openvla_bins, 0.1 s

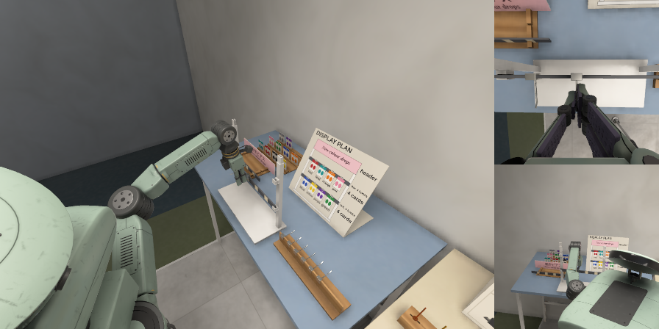R -27 63 924, 21 71 68, 49 52 -70, 1. Base. Camera 747, -7 -80 -60

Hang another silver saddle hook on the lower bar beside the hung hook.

128 130 129 128 128 128 0 128 128 128
